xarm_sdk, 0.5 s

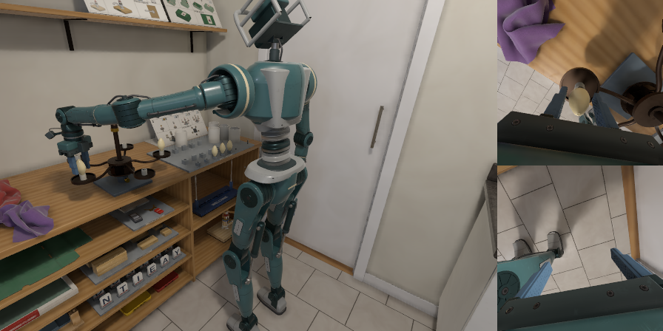R 83 -329 482, 0 0 -100, 0 -100 0, 110. L 476 588 959, 0 -1 -100, 48 -88 1, 47. Base. Camera -626 871 1421, 60 -69 -41, -74 -67 5
right.set_servo_cartesian([82.9, -328.9, 481.9, 179.9, -0.2, 0.2])
right.set_gripper_position(850)
left.set_servo_cartesian([475.7, 588.2, 958.7, 179.6, 0.2, 28.6])
left.set_gripper_position(366)
base.move(0.0, 0.0, 0.0)

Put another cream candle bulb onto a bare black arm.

right.set_servo_cartesian([82.7, -329.3, 482.0, 179.8, -0.2, 0.2])
left.set_servo_cartesian([475.8, 588.1, 1031.0, 179.5, 0.1, 28.5])
